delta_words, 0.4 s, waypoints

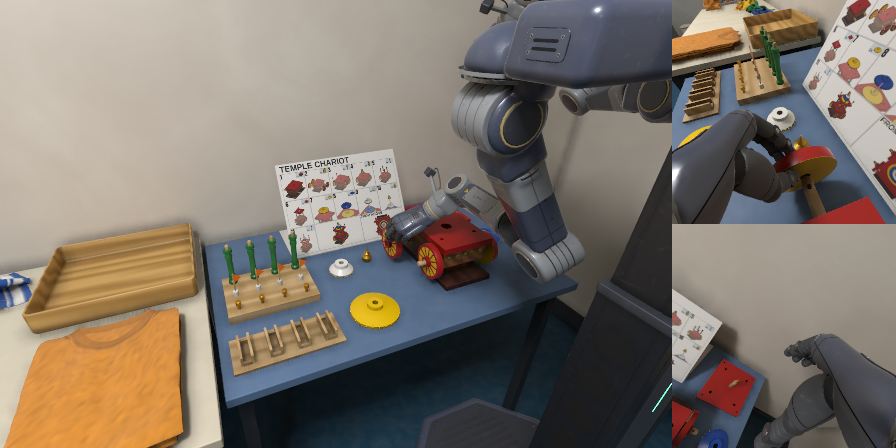R 402 149 1094, 0 100 0, -35 0 94, 96, tips 15 -12 123, 21 106 124, 4 106 125, -13 107 122, -28 104 102. L 168 562 915, -20 87 45, 93 2 37, 10, tips 15 -33 124, 24 -58 125, 6 -58 126, -11 -43 56, -22 -41 51. Base. Camera 625, -1 49 87, 100 2 0

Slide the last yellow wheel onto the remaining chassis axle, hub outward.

R right 0 L right 16 away 5 tipaway 0 close 10t502477492i498512495m499512495r500500500l501501501 B500500500
